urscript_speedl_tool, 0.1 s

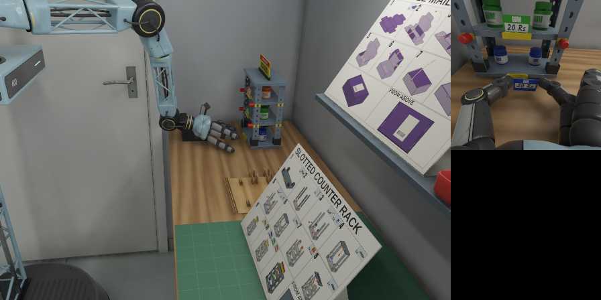R 49 667 1481, 96 25 10, 11 -1 -99, 48, tips 0 -37 176, 30 117 164, 0 34 178, -30 120 161. Base. Camera 1509, 1 45 89, 100 -3 0

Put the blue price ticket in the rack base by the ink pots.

speedl(in_tool([0.001, -0.043, 0.010, 0.00, 0.00, 0.00]), a=5)
rq_move(180)
set_thumb([0.000, 0.000, 0.000])
set_index([0.000, 0.000, 0.000])
set_middle([0.000, 0.000, 0.000])
set_ring([0.000, 0.000, 0.000])
set_base([0.000, 0.000, 0.00])
